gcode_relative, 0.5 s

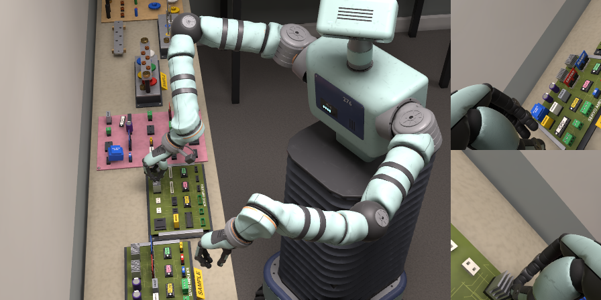R 562 -242 861, 1 0 -100, 87 -50 1, 0, tips 13 34 103, 14 43 104, 5 37 60. L 678 202 1025, 0 0 -100, -71 70 0, 10, tips 13 -28 105, 18 -51 105, 4 -51 106. Base. Camera 1195 931 2160, -44 -59 -67, -80 60 0

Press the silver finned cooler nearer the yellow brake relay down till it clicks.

T1 G91 G1 X0.8 Y0.2 Z6.8
T1 M100 (thumb) -0.7 -2.4 0.9
T1 M100 (index) -0.5 2.6 0.4
T1 M100 (middle) 0.1 0.1 -2.3
T2 G91 G1 X0.8 Y-0.2 Z-0.7 A0.0 B0.0 C0.0 S10.1
